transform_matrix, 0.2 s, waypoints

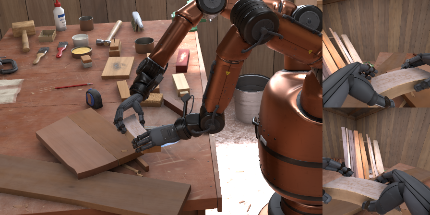R 606 137 151, -19 71 -68, 91 38 14, 44, tips 12 9 105, 18 66 105, 3 65 105, -10 64 102. L 559 215 155, 52 -57 -64, -80 -58 -14, 70, tips 13 2 105, 18 -81 106, 3 -81 105, -10 -81 102. Camera 462 1541 985, 3 -88 -48, -100 -1 -6
right matrix: -0.363 0.912 -0.192 0.606 0.589 0.384 0.711 0.137 0.722 0.145 -0.676 0.151; gripper: 0.044; thumb: 0.012 0.009 0.105; index: 0.018 0.066 0.105; middle: 0.003 0.065 0.105; ring: -0.010 0.064 0.102
left matrix: 0.289 -0.805 0.518 0.559 -0.589 -0.576 -0.567 0.215 0.755 -0.141 -0.641 0.155; gripper: 0.070; thumb: 0.013 0.002 0.105; index: 0.018 -0.081 0.106; middle: 0.003 -0.081 0.105; ring: -0.010 -0.081 0.102

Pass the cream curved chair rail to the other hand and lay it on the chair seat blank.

right matrix: -0.363 0.912 -0.193 0.605 0.588 0.384 0.712 0.137 0.723 0.145 -0.675 0.152; gripper: 0.029; thumb: 0.017 0.047 0.094; index: 0.017 0.043 0.099; middle: 0.004 0.055 0.102; ring: -0.010 0.059 0.101
left matrix: 0.289 -0.804 0.519 0.562 -0.589 -0.577 -0.565 0.211 0.754 -0.142 -0.641 0.148; index: 0.018 -0.082 0.106; middle: 0.003 -0.081 0.104
